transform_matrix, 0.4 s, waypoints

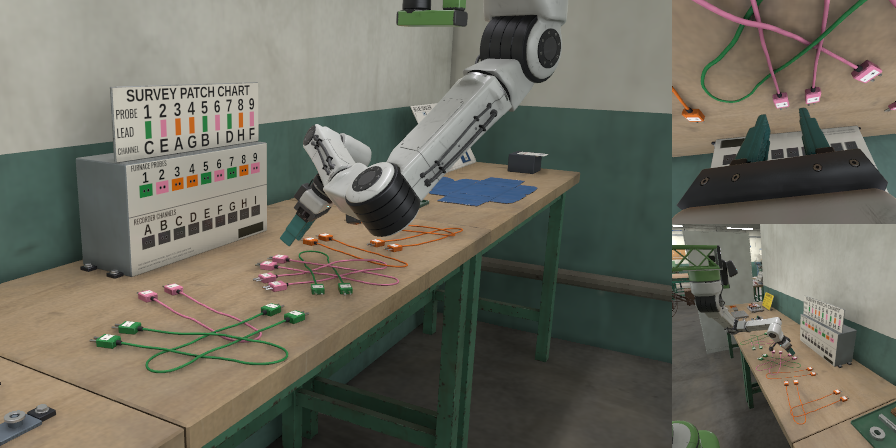R 796 18 66, 56 10 -82, -18 98 0, 42. Base. Camera -16 1195 449, 50 -83 -24, -86 -52 2
matrix: -0.808 -0.178 0.561 0.796 -0.144 0.984 0.105 0.018 -0.571 0.004 -0.821 0.066; gripper: 0.042
base: 0.000 0.000 0.000

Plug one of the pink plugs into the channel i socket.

matrix: -0.807 -0.178 0.563 0.816 -0.146 0.984 0.101 0.019 -0.572 0.000 -0.820 0.035
